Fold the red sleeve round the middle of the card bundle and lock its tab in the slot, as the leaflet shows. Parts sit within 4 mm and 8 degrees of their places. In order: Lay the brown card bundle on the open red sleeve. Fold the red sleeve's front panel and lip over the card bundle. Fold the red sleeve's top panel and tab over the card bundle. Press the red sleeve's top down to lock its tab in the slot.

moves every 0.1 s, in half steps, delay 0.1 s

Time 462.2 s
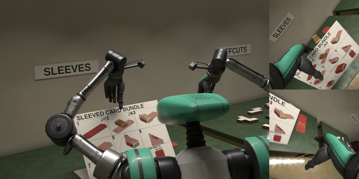C511 R570588609501600500482500598096t515488623i521606624m504606625r487607622l472604602e646586572 L479583599501600501518501402096t515512623i521394624m504394625r487393622l472396602e433589532

hold
R500496498 L500496498
R501486496e497496508 L501486496e501496508
R501474494502500500500e494490511 L501474494502500500500e502490511
R501464494e495478507 L501462494e503478507
R501460494e495470503 L501458494e504468503
R501448496e494460499 L501450496e506458501
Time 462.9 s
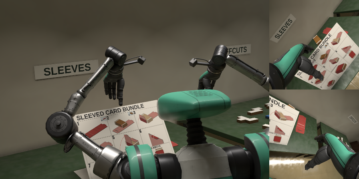C511 R571583608501600501482499598096t515488623i521606624m504606625r487607622l472604602e644584574 L479578598500600502518502402096t515512623i521394624m504394625r487393622l472396602e434587534

R500444498e492456499 L502444498e510456502
R500446500e492458497 L500448498500500500500e508458501
R500450500502500500500e495458495 L500450500e507458497
R500454500e499458492 L500454500e505456493
R500456498e499458492 L500456500e506456491
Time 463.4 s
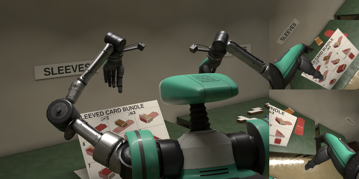C511 R571570607500600501482499598096t515488623i521606624m504606625r487607622l472604602e643573573 L479564598500600502518502402096t515512623i521394624m504394625r487393622l472396602e436575534

R500460500e500458490 L500458498e504458490
R500458500e497458491 L500458500e505458493
R500456502e497456491 L502456500e505456493
R500452500e497454491 L502454500e507454493
R500452500e498454489 L500452500e506454491
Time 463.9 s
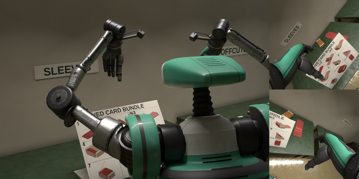C511 R571558607501600502482498598096t515488623i521606624m504606625r487607622l472604602e642562571 L479553598500600502518502402096t515512623i521394624m504394625r487393622l472396602e438564532

R500452500e496454489 L498452500e508454491
R500460500e497462493 L500460502e505462495
R500462502e495464493 L500462502e505462495
R500460502e497460491 L500460502e505460495
R500458500e497458491 L500458500e505460493
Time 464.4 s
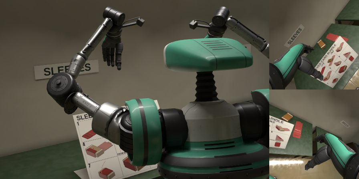C511 R571547608501600502482498598096t515488623i521606624m504606625r487607622l472604602e641551569 L479542598500600502518502402096t515512623i521394624m504394625r487393622l472396602e440553530

R500454500500500500500e495458493 L500454500e509458495
R500458500e495462495 L500458500e507460495
R500460502498500500500e495462495 L500460502e507462497
R500456502e493460495 L502456502e509458497
R500456502e493462495 L502456502e510460500
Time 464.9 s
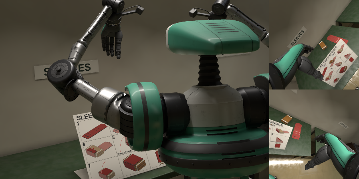C511 R571537608501600501482499598096t515488623i521606624m504606625r487607622l472604602e640541567 L479531598500600502518502402096t515512623i521394624m504394625r487393622l472396602e441543529

R500462500e494468497 L500462500e508468501
R500462502e492468499 L500462502e508468501
R500460502e492466499 L500462502e508464501
R500466502e496470497 L500466502498500500500e506466499
R500476502e496480499 L500476502e506478503
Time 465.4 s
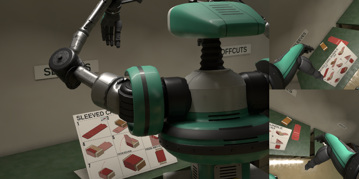C511 R571526608501600501482499598096t515488623i521606624m504606625r487607622l472604602e638532566 L479521599500600502518502402096t515512623i521394624m504394625r487393622l472396602e444533529

R500486502498500500500e491494505 L500486502e507494507
Re491506507 Le507504509
R500500502 L500500502
hold
R500496498
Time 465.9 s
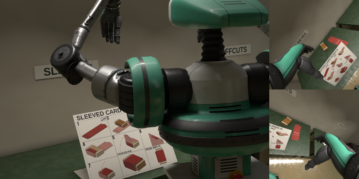C511 R570523609501600500482501598096t515488623i521606624m504606625r487607622l472604602e637530567 L479518599500600501518500402096t515512623i521394624m504394625r487393622l472396602e445531530

hold
B500500501
B502498506
B505494515
B510490527
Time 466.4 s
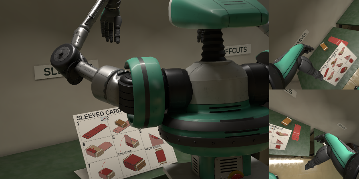C511 R570523609501600500481500598096t515488623i521606624m504606625r487607622l472604602e636530567 L478518599500600501519501402096t515512623i521394624m504394625r487393622l472396602e445531530

L501500504 B514487538
B518484548
B520481557
B524478565
B526476572
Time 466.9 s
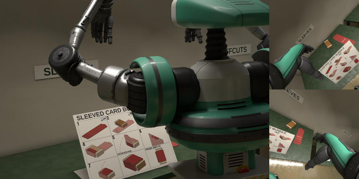C511 R558523619501600500468500595096t515488623i521606624m504606625r487607622l472604602e629530587 L468518596500600501532501405096t515512623i521394624m504394625r487393622l472396602e445531523

B529474577
B530473581
B531472584
B532472586
B532472585
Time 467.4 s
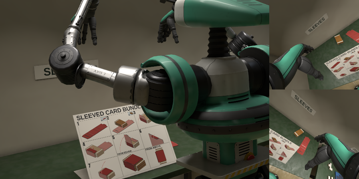C511 R531523632501600500443500582096t515488623i521606624m504606625r487607622l472604602e608530621 L451518586500600501557501418096t515512623i521394624m504394625r487393622l472396602e448531509

B531473583
B529474580
B528475576
B525477569
B522480561
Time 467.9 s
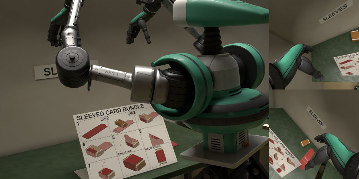C511 R499523638501600500422500563096t515488623i521606624m504606625r487607622l472604602e576530649 L435518571500600501578501437096t515512623i521394624m504394625r487393622l472396602e455531496

B519482553
B516485544
B512488534
B508492522
B504496511
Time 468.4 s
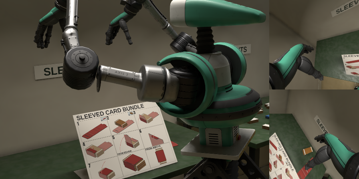C511 R479523637501600500412501548096t515488623i521606624m504606625r487607622l472604602e553530661 L428518559500600501588501452096t515512623i521394624m504394625r487393622l472396602e461531490

hold
hold
hold
hold
hold
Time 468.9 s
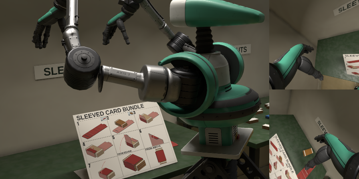C511 R477523636501600501411500546096t515488623i521606624m504606625r487607622l472604602e550530662 L428518557500600501589501454096t515512623i521394624m504394625r487393622l472396602e461531489

R499500503
hold
hold
hold
E491511
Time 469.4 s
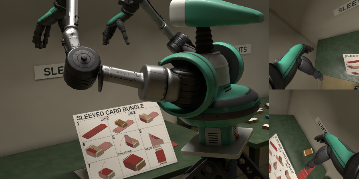C511 R477523636501600501411500546096t515488623i521606624m504606625r487607622l472604602e550530662 L428518558500600501589501454096t515512623i521394624m504394625r487393622l472396602e461531489

E472537
E445572
E420606
E402628
E397636
